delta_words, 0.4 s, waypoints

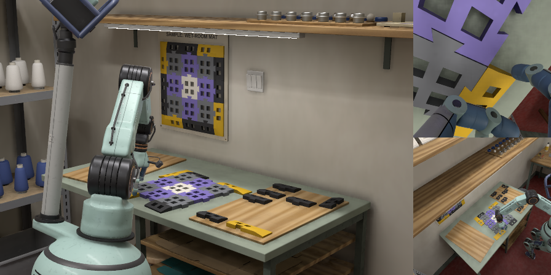R -279 724 2217, -15 98 -11, -74 -19 -65, 65, tips 0 29 103, 41 23 147, -40 23 147. Base. Camera 749, 0 23 97, 100 0 0

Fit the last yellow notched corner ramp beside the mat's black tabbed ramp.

R right 25 up 27 near 26 tipaway 1 cw 12 tipright 1t500500498i500500500m500500500 B500500500
